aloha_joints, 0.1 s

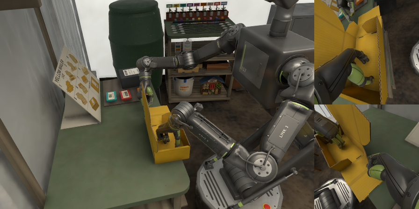R joints 41 37 -31 85 83 -84 9, 479 -164 831, -49 40 -77, 81 53 -25, 0, tips 26 82 90, 24 112 122, 5 37 69, -9 35 64, -20 35 59. L joints 44 27 -46 102 55 -85 -12, 459 80 803, -5 17 -98, -45 88 18, 50, tips 15 -15 124, 24 -79 125, 7 -79 125, -10 -40 66, -21 -39 60. Torso joints 360. Base. Camera 639 728 1504, -15 -79 -59, -98 22 -3
[0.765, 0.473, -0.811, 1.779, 0.967, -1.483, -0.209, 0.52, 0.015, -0.015, 0.124, 0.024, -0.079, 0.125, 0.007, -0.079, 0.125, -0.010, -0.040, 0.066, -0.021, -0.039, 0.060, 0.718, 0.643, -0.549, 1.476, 1.452, -1.459, 0.154, 0.00, 0.026, 0.082, 0.090, 0.024, 0.112, 0.122, 0.005, 0.037, 0.069, -0.009, 0.035, 0.064, -0.020, 0.035, 0.059, 0.360, 0.000, 0.000, 0.000]

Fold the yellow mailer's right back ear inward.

[0.763, 0.468, -0.826, 1.766, 0.950, -1.485, -0.208, 0.60, 0.015, -0.015, 0.124, 0.024, -0.094, 0.125, 0.007, -0.079, 0.125, -0.010, -0.040, 0.066, -0.021, -0.039, 0.060, 0.618, 0.683, -0.531, 1.660, 1.417, -1.380, 0.160, 0.00, 0.026, 0.084, 0.088, 0.024, 0.113, 0.121, 0.005, 0.037, 0.069, -0.009, 0.035, 0.063, -0.019, 0.036, 0.059, 0.360, 0.000, 0.000, 0.000]
